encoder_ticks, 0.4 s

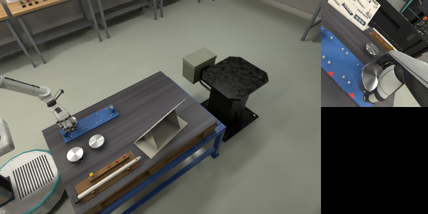R joints 2 25 116 -69 53 105, 580 -139 263, -1 0 -100, 19 -98 -1, 111, tips 21 2 177, 30 134 178, 6 134 178, -18 130 173, -38 131 154. Torso joints 439. Base. Camera 627 -1355 1543, 35 54 -76, 80 -59 -5
2065,2334,3363,1265,2656,3245,111,21,2,177,30,134,178,6,134,178,-18,130,173,-38,131,154,439,0,0,2048

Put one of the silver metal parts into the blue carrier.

2064,2341,3363,1252,2653,3262,96,21,28,177,29,119,180,7,125,178,-18,130,173,-39,133,153,440,0,0,2048
